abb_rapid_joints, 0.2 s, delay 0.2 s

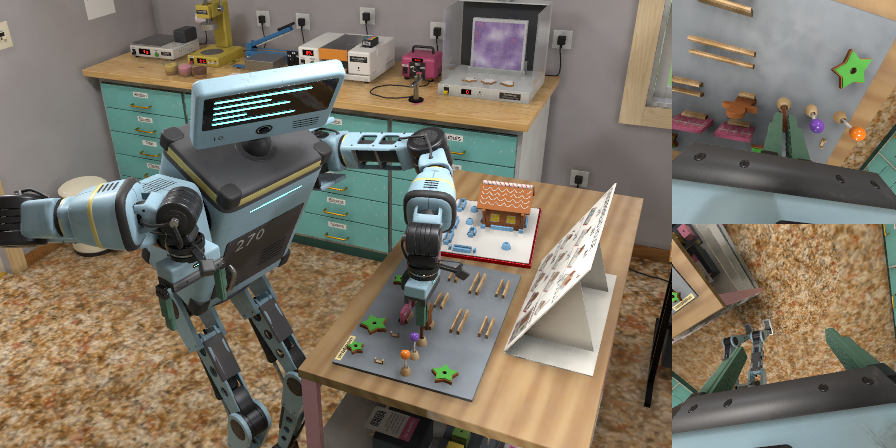R joints 33 114 16 127 123 -92 40, 328 -375 261, 0 0 -100, 0 -100 0, 110. L joints 129 16 -110 83 -76 75 80, 548 59 78, 0 0 -100, 29 -96 1, 7. Torso joints 404. Base. Camera 1237 -962 1012, -59 64 -49, 75 66 -4
T_ROB_R: MoveAbsJ [33.3,114.4,15.6,127.2,122.7,-91.7,39.7], vmax, fine, tool0;
T_ROB_R: g_MoveTo 110.0;
T_ROB_L: MoveAbsJ [128.9,15.7,-109.5,82.7,-76.0,75.5,80.0], vmax, fine, tool0;
T_ROB_L: g_MoveTo 6.7;
Set_torso [404.2];
Set_base [0.0,0.0,0.0];

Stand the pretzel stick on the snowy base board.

T_ROB_L: MoveAbsJ [130.5,15.9,-108.5,82.8,-74.8,77.2,79.7], vmax, fine, tool0;
T_ROB_L: g_MoveTo 0.0;
